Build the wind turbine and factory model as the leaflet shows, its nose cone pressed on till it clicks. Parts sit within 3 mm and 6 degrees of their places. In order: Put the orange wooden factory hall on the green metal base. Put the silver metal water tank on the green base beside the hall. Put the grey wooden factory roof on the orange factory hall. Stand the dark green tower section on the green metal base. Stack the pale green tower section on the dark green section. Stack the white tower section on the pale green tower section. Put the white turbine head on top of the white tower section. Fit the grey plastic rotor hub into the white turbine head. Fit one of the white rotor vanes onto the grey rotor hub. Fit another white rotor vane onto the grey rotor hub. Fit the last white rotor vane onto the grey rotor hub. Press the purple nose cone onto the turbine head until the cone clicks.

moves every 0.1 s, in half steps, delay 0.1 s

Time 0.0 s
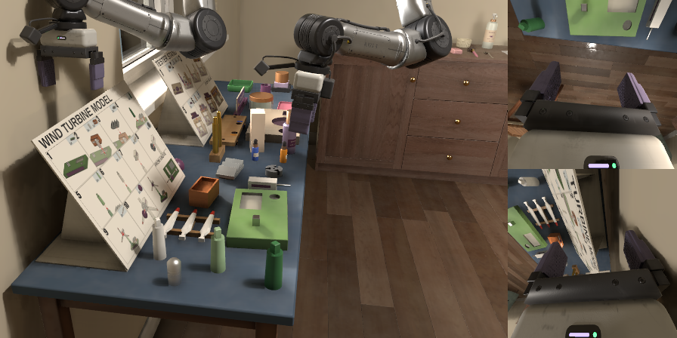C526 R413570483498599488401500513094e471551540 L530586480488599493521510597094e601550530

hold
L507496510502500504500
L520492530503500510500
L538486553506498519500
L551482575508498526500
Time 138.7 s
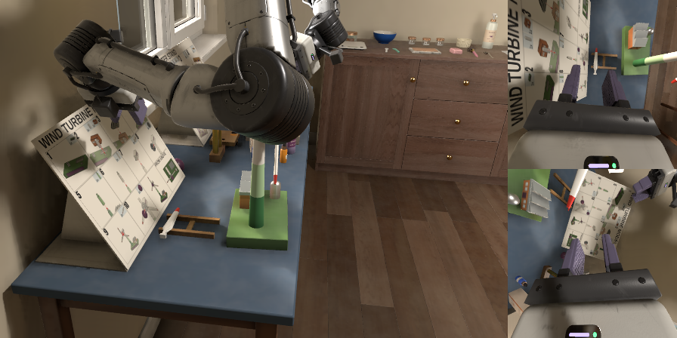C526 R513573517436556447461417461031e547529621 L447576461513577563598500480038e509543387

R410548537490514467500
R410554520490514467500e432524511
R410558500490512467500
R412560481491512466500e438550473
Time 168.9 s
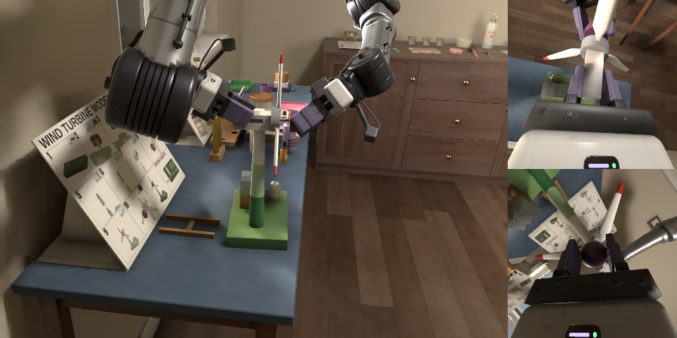C526 R526583468422555471497451413042e577534559 L504579471588548497497500400028e474545392

R482500501
R477500500
R474500501
R477500500
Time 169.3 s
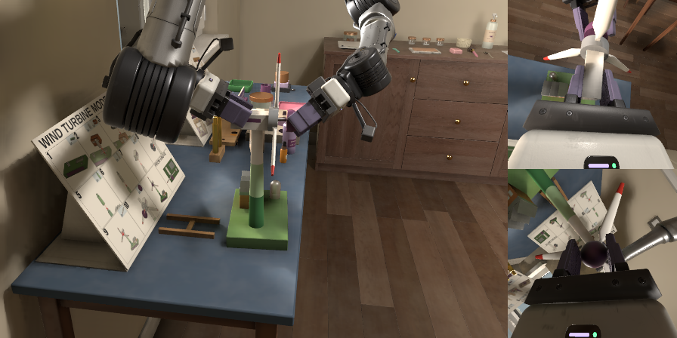C526 R525583469422556471497451413042e577534559 L502578471587548497497500400028e474545392

hold
R480500500
R480500500500502503500
hold
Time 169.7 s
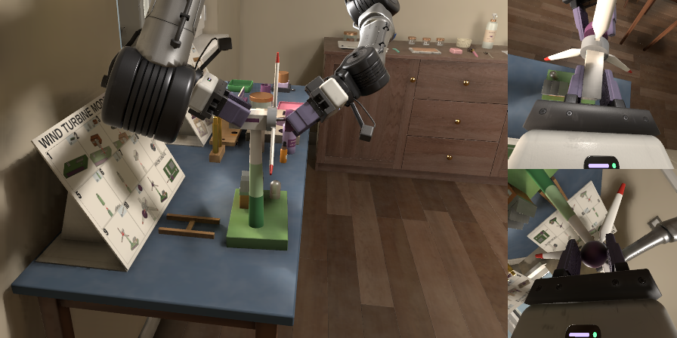C526 R524582469422555471497451413042e577534559 L502578471587549497497500400028e474545392

hold
R491500498
R501500498
R511500498
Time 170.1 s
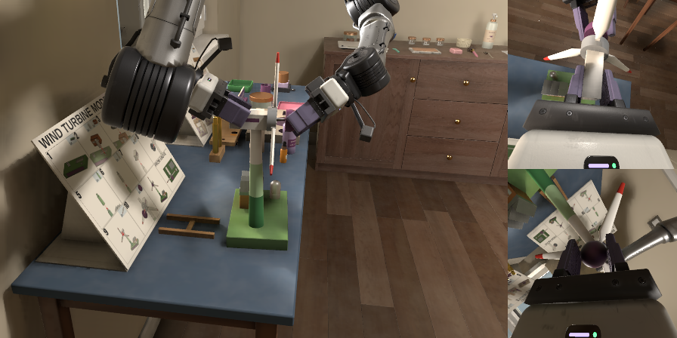C526 R525582469422555471497451413042e577534559 L503578471588548497497500400028e474545392

R516500499
R521500498e508492499
R523500500
R516500499
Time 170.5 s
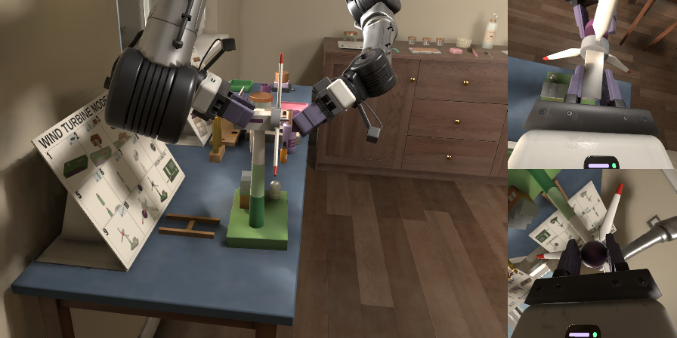C526 R529582468421555472497451413042e578533558 L504579471588548497497500400028e475546392

hold
hold
hold
hold
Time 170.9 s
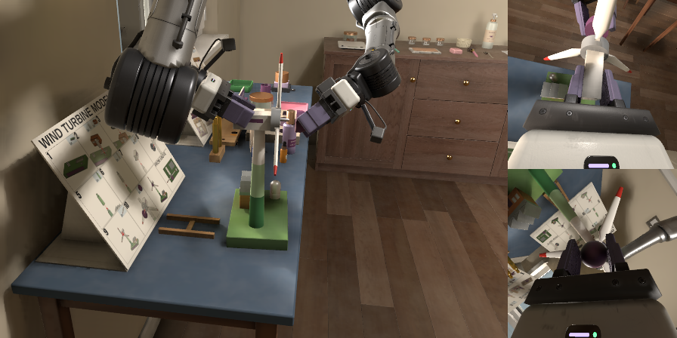C526 R529582468421555472497451413042e578533558 L504579471588548497497500400028e475545392

hold
hold
R494500501
R489498502500500497500
R487498500
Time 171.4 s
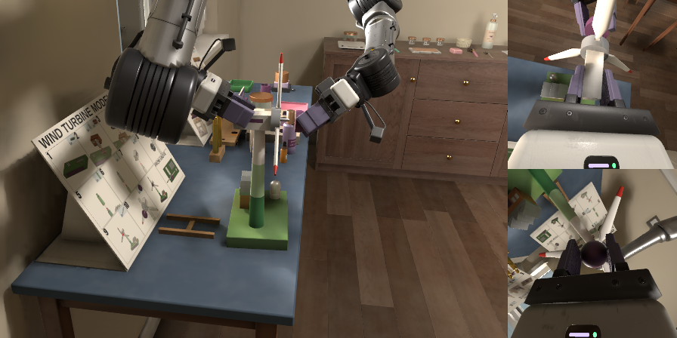C526 R528582468422555472497451413042e578533559 L504579471588548497497500400028e475545392

R490498500
R493500500
R493500500
R494500501
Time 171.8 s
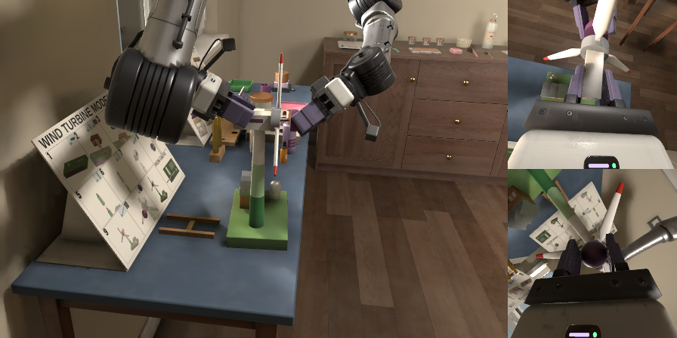C526 R526582468422556472497451413042e578533558 L504579471588548497497500400028e475545392

R494500501
R494500501
R494500501
hold
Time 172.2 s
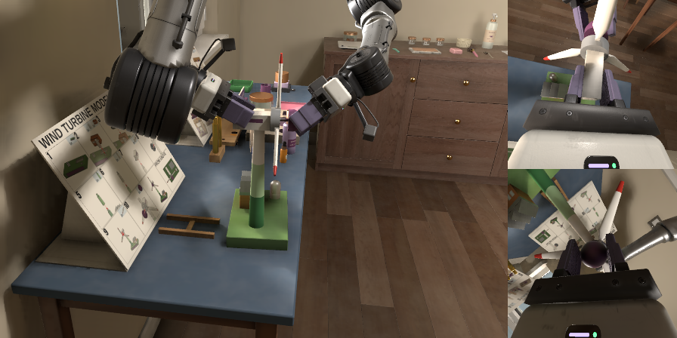C526 R525582469422556472497451413042e577533558 L504579471588548497497500400028e475545392

hold
R500500500
hold
hold
R494500501
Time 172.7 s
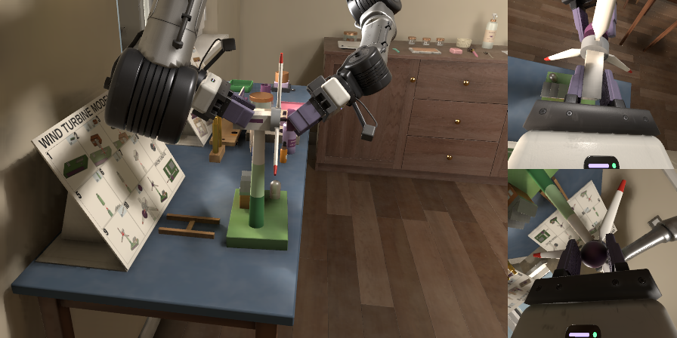C526 R525582469422556472497451413042e577533558 L504579471588548497497500400028e475545392

R487500500
R484500501
R486500499
hold
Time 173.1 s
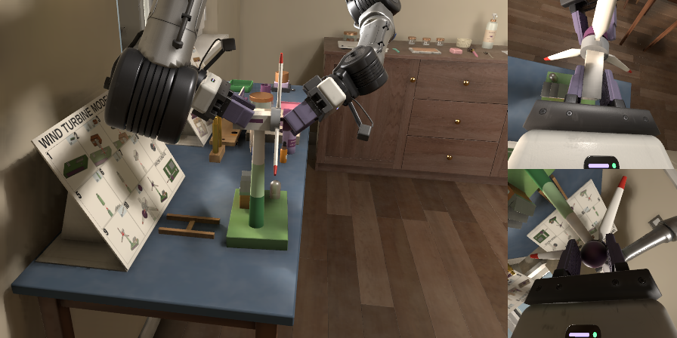C526 R522582469422556471497451413042e577534558 L504579471588548497497500400028e475545392

hold
hold
hold
hold
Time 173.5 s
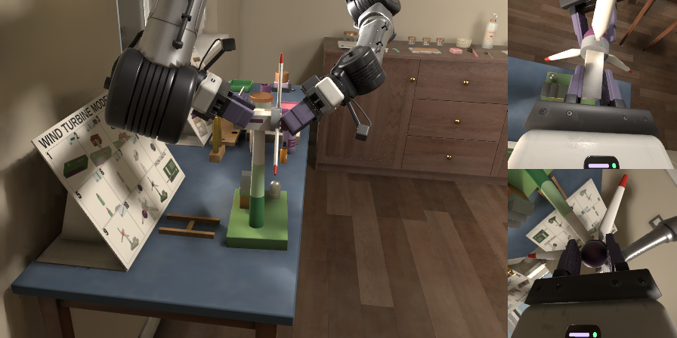C526 R522582469422556472497451413042e577534558 L504579471588548497496500400028e475545392

R497500500 L503500500
R494500501 L506500499
R492500501 L508500499
R487500500 L513500500
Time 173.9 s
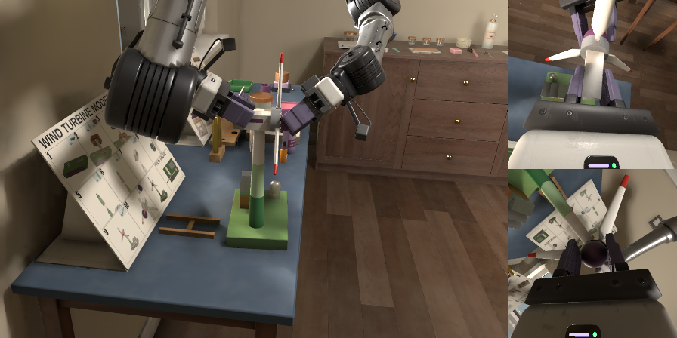C526 R522582469422556471497451413042e577534558 L504579471588548497497500400028e475545392

R484500501 L514500501
R482500501 L516500499
hold
hold
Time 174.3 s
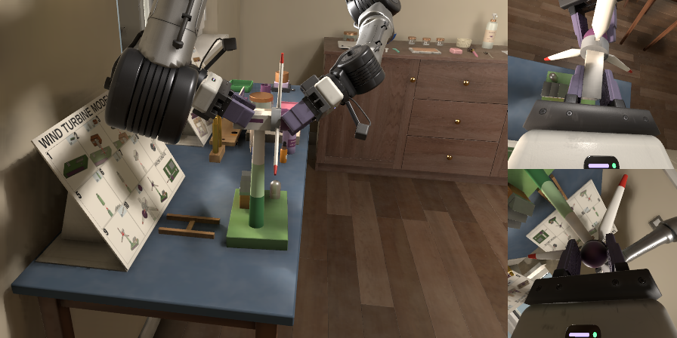C526 R522582469423556471497451413042e577534558 L504579471587549497497500400028e475545392

R487500500 L513500500
R493500500 L508500499
R496502499 L503500500
R500502500 L500500500
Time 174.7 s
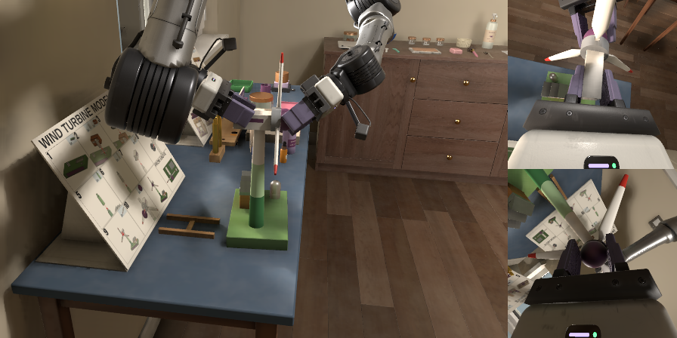C526 R522582469422556471497451413042e577534558 L504579471587549497497500400028e475545392

R502500501 L497500500
R504500501 L497500500
L496500499
R506502499
hold
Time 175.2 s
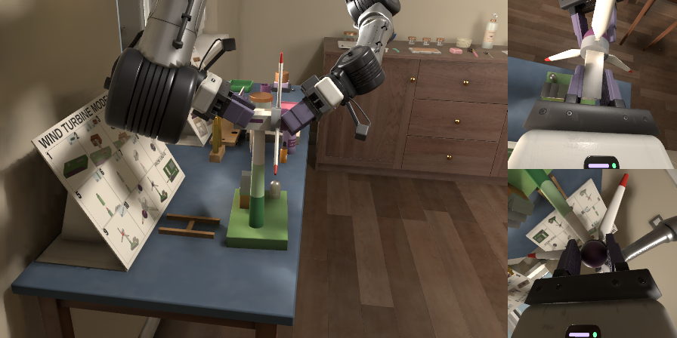C526 R522582469422556471497451413042e577534558 L504579471588548497496500400028e475545392

hold
hold
R503500500 L497500500500500500500
R500500500500500500516 L500500500500500500520
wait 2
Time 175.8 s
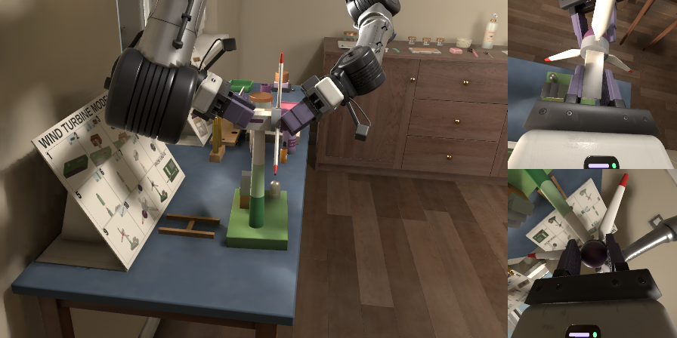C526 R522582469422555472496451413046e577534558 L504579471588548497496500400028e475545392

hold
hold
hold
hold
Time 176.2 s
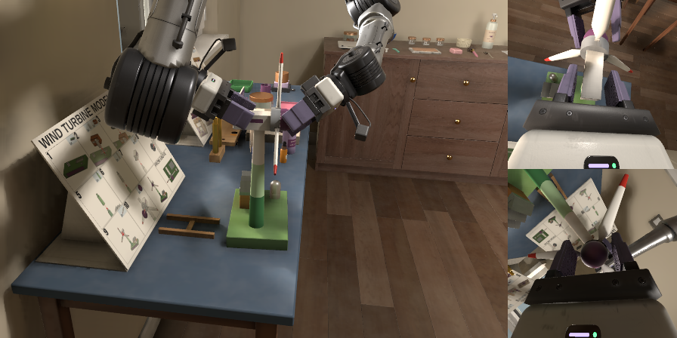C526 R522582469422555472497451413058e577534558 L504579471588548497496500400048e475545392

hold
R503500500 L497500500
R518500499 L484492501
R538498499 L467482500
R562488504 L447466501
